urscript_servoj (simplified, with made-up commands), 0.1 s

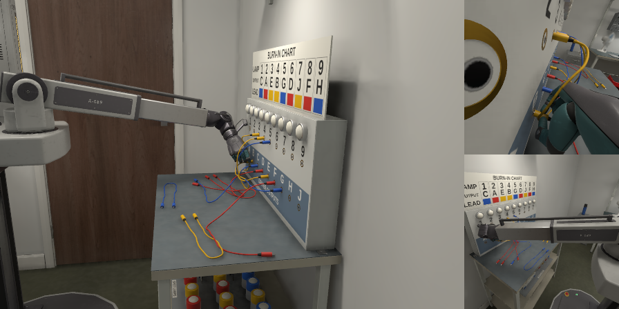R joints -18 79 277 -46 -78 135, 847 104 90, 47 -7 -88, -14 -99 0, 0, tips 13 38 104, 19 57 104, 7 32 69, -7 29 63, -17 31 56. Torso joints 700. Base. Camera 398 -1246 469, 26 94 -23, 97 -26 2
servoj([-0.3132, 1.3821, 0.277, -0.8067, -1.3642, 2.3647])
rq_move(255)
set_thumb([0.013, 0.038, 0.104])
set_index([0.019, 0.057, 0.104])
set_middle([0.007, 0.032, 0.069])
set_ring([-0.007, 0.029, 0.063])
set_little([-0.017, 0.031, 0.056])
set_torso([0.700])
set_base([0.000, 0.000, 0.0000])

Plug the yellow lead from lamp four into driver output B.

servoj([-0.3137, 1.3826, 0.281, -0.8047, -1.3649, 2.3614])
set_thumb([0.021, 0.060, 0.088])
set_index([0.023, 0.038, 0.088])
set_middle([0.007, 0.032, 0.070])
set_ring([-0.008, 0.029, 0.063])
set_little([-0.016, 0.031, 0.056])
set_base([0.000, 0.000, -0.0002])
